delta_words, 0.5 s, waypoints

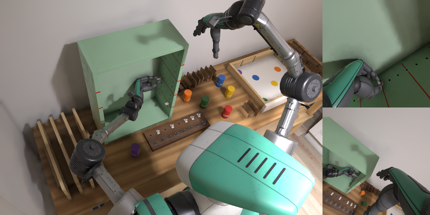R 208 568 673, 0 100 0, -46 0 89, 96, tips 15 -12 123, 21 106 124, 4 106 125, -13 107 122, -28 104 102. L 71 917 803, 87 -2 49, 49 -3 -87, 2, tips 15 -34 124, 16 -58 126, 6 -44 68, -10 -41 61, -22 -40 55. Base. Camera 1126, 8 81 57, 99 -10 0

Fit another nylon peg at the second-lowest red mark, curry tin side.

R right 0 L right 2 down 1 away 3 tipnear 2 tipright 2 close 2t502495499i501505499m500500500r500500500l501500501 B500500500
